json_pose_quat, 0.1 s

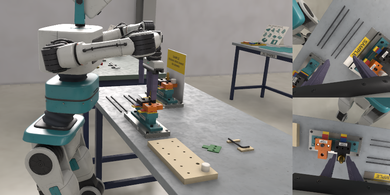R 378 65 126, 0 0 -100, -45 89 0, 38. L 330 280 152, 0 0 -100, 30 95 0, 87. Base. Camera 455 -1417 546, -6 96 -28, 100 8 5
{"right": {"position": [0.378, 0.065, 0.126], "rotation": [0.001, -0.230, 0.973, 0.000], "gripper": 0.038}, "left": {"position": [0.330, 0.280, 0.152], "rotation": [0.002, 0.152, 0.988, 0.000], "gripper": 0.087}, "base": [0.000, 0.000, 0.000]}

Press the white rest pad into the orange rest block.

{"right": {"position": [0.378, 0.065, 0.130]}}
